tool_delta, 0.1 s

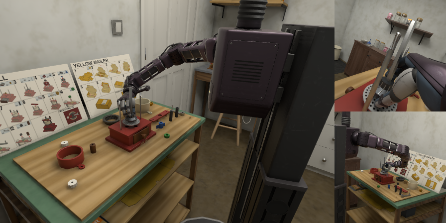R -141 392 767, 19 79 -59, -30 -52 -80, 43, tips 12 -2 105, 18 54 104, 3 54 104, -8 34 56, -17 33 50. Base. Camera 523, 2 43 90, 100 -5 0

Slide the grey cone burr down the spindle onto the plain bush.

R500500500500500500502t507500501i499504499m500504500r500500500l500500500 B500500500
